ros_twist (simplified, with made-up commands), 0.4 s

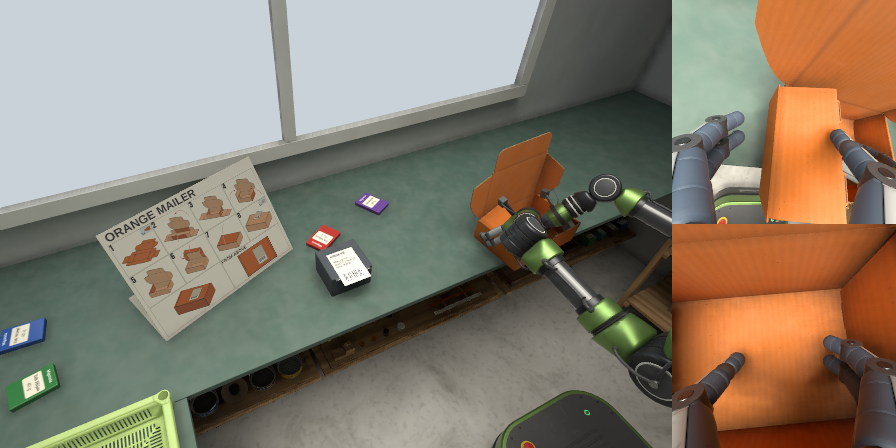R 554 -38 822, 44 -1 -90, 8 -100 4, 86, tips 0 -52 146, 12 50 147, -12 51 146. L 549 128 904, 62 -22 -75, 7 -94 33, 94, tips 0 60 145, 12 -51 147, -12 -51 147. Base. Camera 7 897 1685, 66 -31 -68, -43 -90 0

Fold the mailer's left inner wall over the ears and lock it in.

right_twist: {linear: {x: 0.000, y: 0.000, z: 0.000}, angular: {x: 0.00, y: 0.00, z: 0.00}}
right_gripper: {position: 0.085}
right_thumb: {thumb_x: 0.000, thumb_y: 0.000, thumb_z: -0.003}
right_index: {index_x: 0.000, index_y: 0.000, index_z: 0.000}
right_middle: {middle_x: 0.000, middle_y: 0.000, middle_z: 0.000}
left_twist: {linear: {x: 0.025, y: -0.032, z: -0.061}, angular: {x: 0.06, y: -0.10, z: -0.02}}
left_gripper: {position: 0.050}
left_thumb: {thumb_x: 0.000, thumb_y: -0.030, thumb_z: -0.003}
left_index: {index_x: 0.000, index_y: 0.020, index_z: -0.002}
left_middle: {middle_x: 0.000, middle_y: 0.020, middle_z: -0.002}
cmd_vel: {linear: {x: 0.000, y: 0.000}, angular: {z: 0.000}}
